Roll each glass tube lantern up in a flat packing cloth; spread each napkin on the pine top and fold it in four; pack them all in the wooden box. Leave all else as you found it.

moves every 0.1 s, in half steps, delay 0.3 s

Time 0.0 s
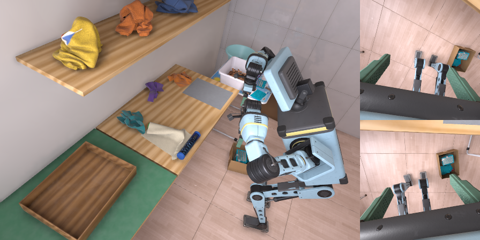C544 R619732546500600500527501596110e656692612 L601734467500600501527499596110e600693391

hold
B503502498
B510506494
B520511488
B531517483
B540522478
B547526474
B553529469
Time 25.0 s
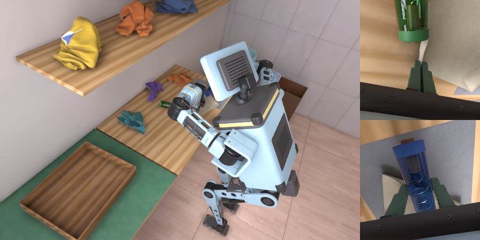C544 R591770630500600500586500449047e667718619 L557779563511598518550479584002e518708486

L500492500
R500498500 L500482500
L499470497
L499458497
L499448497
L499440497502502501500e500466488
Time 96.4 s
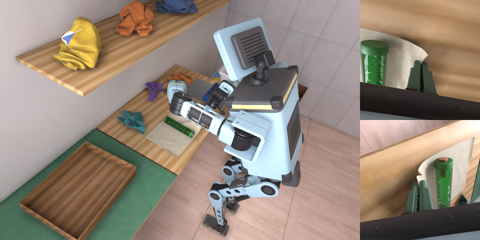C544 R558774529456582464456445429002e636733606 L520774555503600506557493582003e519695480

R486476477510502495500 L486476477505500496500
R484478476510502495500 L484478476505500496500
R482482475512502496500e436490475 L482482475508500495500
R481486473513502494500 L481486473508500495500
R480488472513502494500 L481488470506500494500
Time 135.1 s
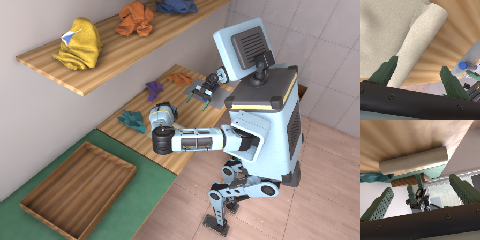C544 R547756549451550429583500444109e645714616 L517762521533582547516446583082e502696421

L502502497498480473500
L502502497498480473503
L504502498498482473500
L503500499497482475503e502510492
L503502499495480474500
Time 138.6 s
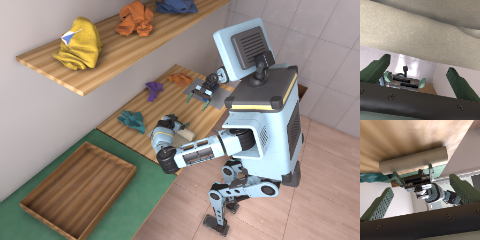C544 R547756549451551429583500444109e645714616 L529769533553537576418500557109e510725418

L500516500
L498512496
L498508499
L498504499e496496502
hold
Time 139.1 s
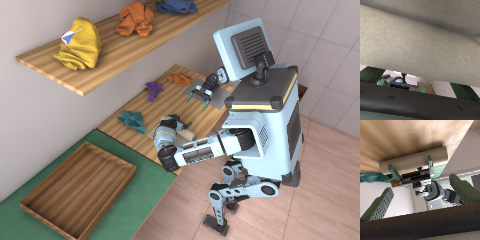C544 R547756549451550429583500444109e645714616 L532774538552537577418500557109e511728423

hold
hold
hold
L498502499
L498506496
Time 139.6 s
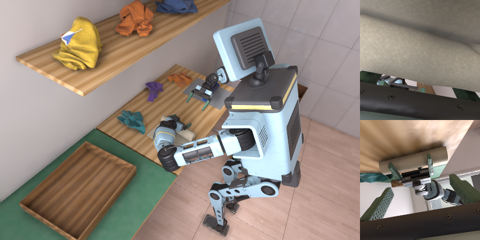C544 R547756549451550429583500444109e645714616 L531775537552537577418500557109e511728423

L497508493
L493504491
L491502488
L490502482
L487500478
L486500477
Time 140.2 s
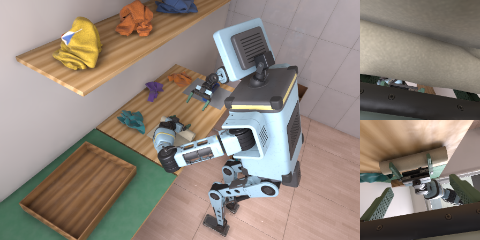C544 R547756549451550429583500444109e645714616 L530775536552537577418499557109e511729422

L486498477
L486498477
L486498477
L486498480
L486498480
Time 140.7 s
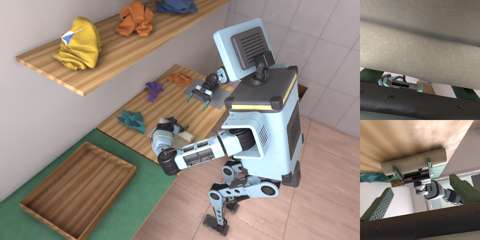C544 R547756549451550429583500444109e645714616 L527774531552537577417500556109e511728417

L487498478
L487500478
L487498478
L487498478
L486498480
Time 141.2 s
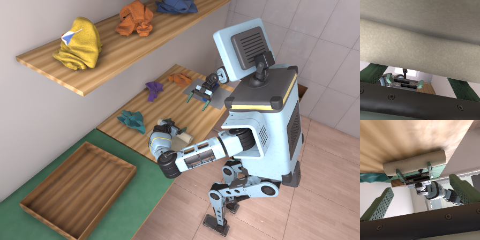C544 R547756549451550429583500444109e645714616 L523773525552537577417499556109e511726413

L488498481
L490498485
L493500491
hold
hold
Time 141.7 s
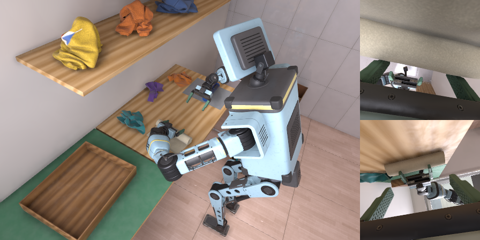C544 R547756549451550429583500444109e645714616 L520772520552537577417499556109e512725409

hold
L500498500
L502494501
L502488504e495486501
L503484507
L503484507
L503492502
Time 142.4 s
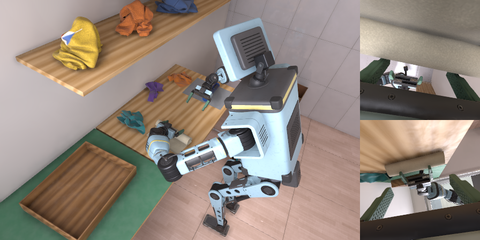C544 R547756549451550429583500444109e645714616 L519771520552537577418500557109e512725408

L500494500
hold
hold
L502500501
hold
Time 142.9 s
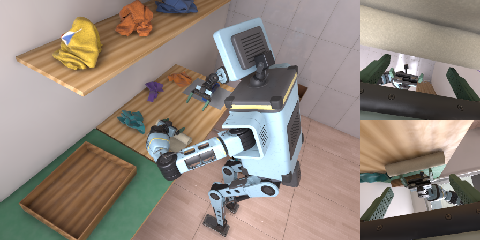C544 R547756549451550429583500444109e645714616 L520769520552537577417499557109e511722408

L505504508
L510508515
L518514525
L521520531
L518522525
L508520514
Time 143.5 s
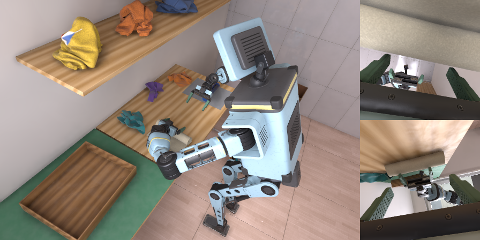C544 R547756549451550429583500444109e645714616 L521770523552537577418500557109e511723409

L500516500
L495512492
L489506484
L485500479
L484498476
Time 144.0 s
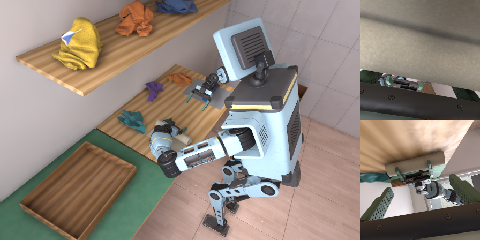C544 R547756549451550429583500444109e645714616 L524775527552537577418500557109e512727414

L484498476
L483498474
L481498473
L483498474
L483498474e499488483
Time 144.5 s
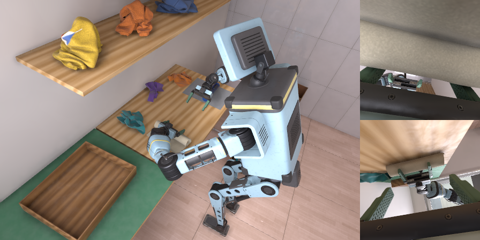C544 R547756549451550429583500444109e645714616 L520774521552537577417500557109e512726410

L483498474
L483498474
L483496474e509504482
L484496476e510506483
L488496481
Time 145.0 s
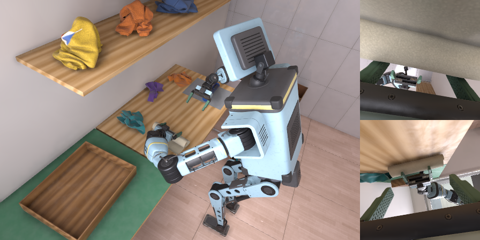C544 R547756549451550429583500444109e645714616 L515772514552537577417499557109e512724404

L493496489
L499490497
L502484504
L503484507
L502488504
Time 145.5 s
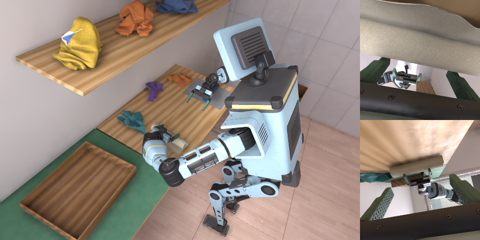C544 R547756549451550429583500444109e645714616 L512771510552537577418500557109e514724401

L501494503
hold
hold
hold
L506502506
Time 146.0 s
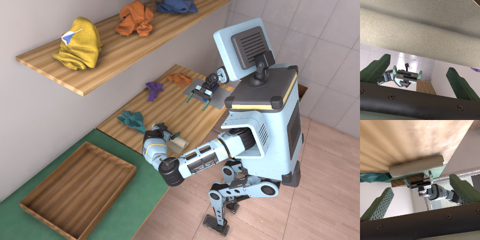C544 R547756549451550429583500444109e645714616 L513768510552537577417499557109e513723401

L511506516
L520512528
L525516536
L524520533
L517520526
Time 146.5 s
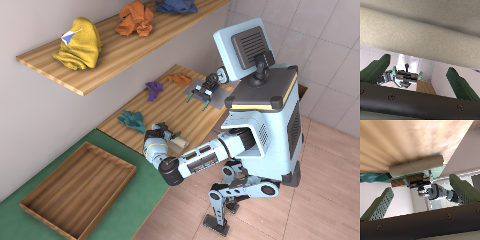C544 R547756549451550429583500444109e645714616 L515769513552537577418499557109e513723402

L509518512
L500516500
L493512491
L490506485
L486500480
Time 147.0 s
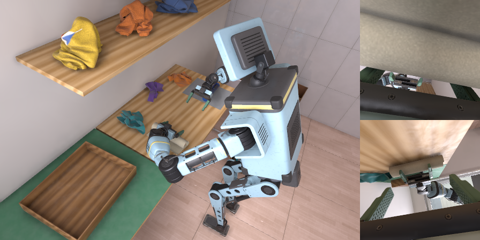C544 R547756549451550429583500444109e645714616 L519774519552537577418500557109e513727408

L484498476
L483498474
L483498474
L483498474e498488485
L483498474
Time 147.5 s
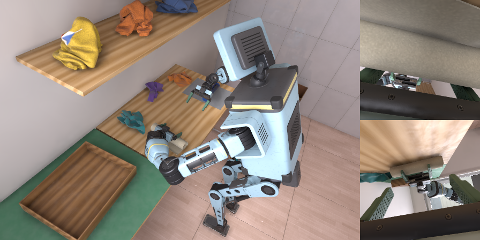C544 R547756549451550429583500444109e645714616 L516774515552537577417499556109e514727405

L481498473
L481498473
L481498473
L483498474
L483498474
